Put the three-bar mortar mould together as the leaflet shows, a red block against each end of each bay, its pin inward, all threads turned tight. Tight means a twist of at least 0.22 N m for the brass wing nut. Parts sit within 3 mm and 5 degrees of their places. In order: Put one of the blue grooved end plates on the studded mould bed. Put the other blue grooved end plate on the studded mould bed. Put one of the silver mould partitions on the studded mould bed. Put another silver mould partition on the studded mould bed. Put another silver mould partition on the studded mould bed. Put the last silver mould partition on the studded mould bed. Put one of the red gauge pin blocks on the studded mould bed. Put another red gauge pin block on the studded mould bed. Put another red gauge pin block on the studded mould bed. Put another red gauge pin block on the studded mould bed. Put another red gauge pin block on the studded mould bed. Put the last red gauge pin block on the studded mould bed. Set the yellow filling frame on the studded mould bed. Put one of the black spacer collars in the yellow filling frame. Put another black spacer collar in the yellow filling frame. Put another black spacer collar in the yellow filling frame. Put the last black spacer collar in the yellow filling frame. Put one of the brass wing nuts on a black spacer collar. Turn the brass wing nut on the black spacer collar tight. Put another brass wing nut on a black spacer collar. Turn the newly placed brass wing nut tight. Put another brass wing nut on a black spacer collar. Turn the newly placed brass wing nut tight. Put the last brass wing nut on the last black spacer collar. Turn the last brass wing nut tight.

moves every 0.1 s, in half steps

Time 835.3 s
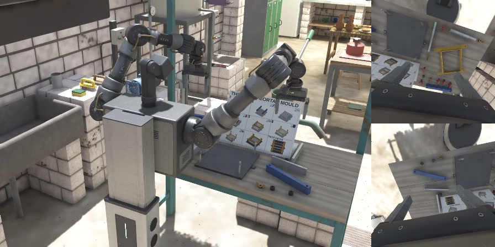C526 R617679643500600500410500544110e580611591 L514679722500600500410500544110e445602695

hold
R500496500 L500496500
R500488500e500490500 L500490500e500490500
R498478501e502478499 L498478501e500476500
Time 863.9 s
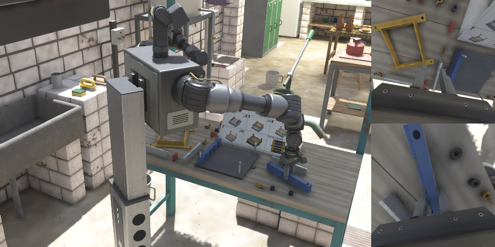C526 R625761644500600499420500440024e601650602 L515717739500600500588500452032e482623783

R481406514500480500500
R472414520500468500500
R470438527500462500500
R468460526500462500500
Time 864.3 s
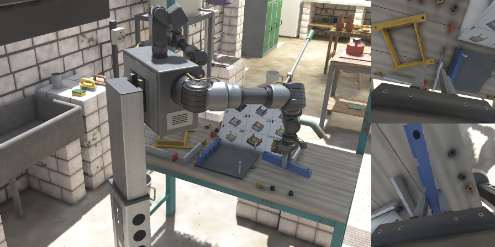C526 R620745647501600499434500425024e603638601 L515717739500600500588500452032e482623783

R468470526500462500500
R470472525500464500500
R468474526500462500500
R466476526500462500500
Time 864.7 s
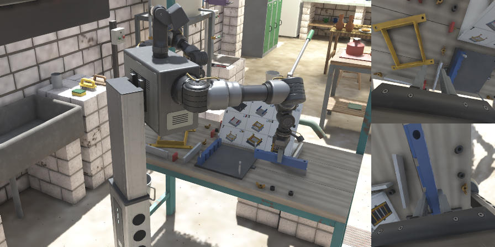C526 R614741653501600499458500409024e602635605 L515717739500600500588500452032e482623783

R468478526500464500500e494476524
R469482523500464500500
R469484523500464500500e496494516
R467486524500462500500e496506514 Le498500501
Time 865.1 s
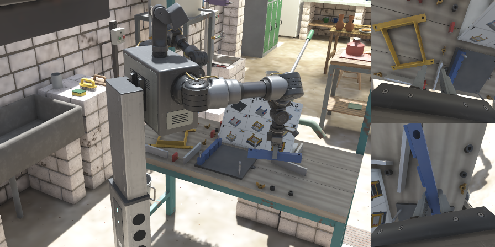C526 R608740658501600499484499401024e601632610 L515717739500600500588500452032e482623783

R468484526501462502500e493500521 L498498499500500500500e498498501
R467486524501462502500e492486523
R467486524502464499500e492480523
R465488524500464500500
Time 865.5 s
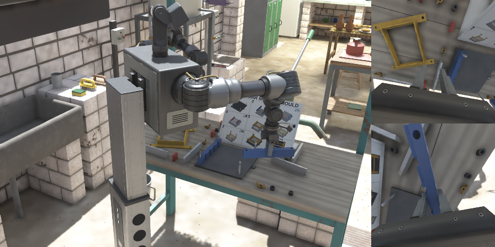C526 R602739663500600500512500401024e600632614 L515717739500600500588500452032e482623783

R467488524500462500500
R470488525500462500500
R469488523500464500500
R469488523500464500500
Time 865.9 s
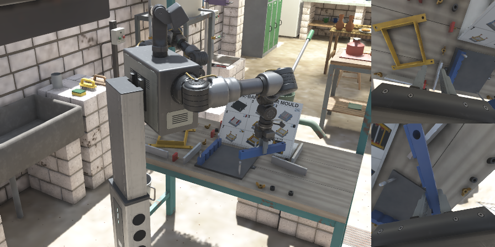C526 R596739668500600500539500408024e597631620 L515717739500600500588500452032e482623783

R469490523500462500500
R467492522500462500500e489510522 Le499500498
R467492524500464500500e491506519
R469492521500464500500
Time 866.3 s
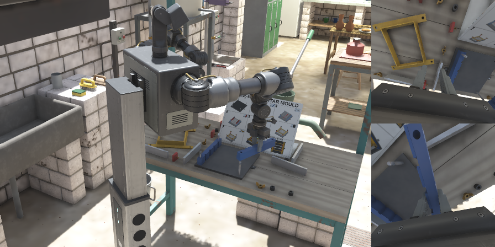C526 R589739673500600499563500423024e595632625 L515717739500600500588500452032e482623783

R471490523502464499500
R467494524500462500500
R468492526500462500500
R469492523500466500500
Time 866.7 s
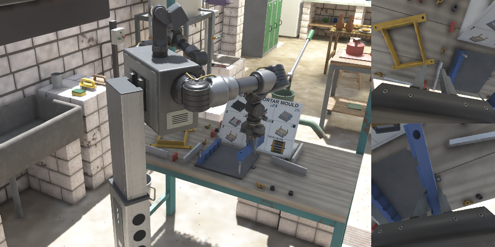C526 R584740678500600500581500441024e591631632 L515717739500600500588500452032e482623783

R481492514500480500500
hold
hold
R499488496502500499500
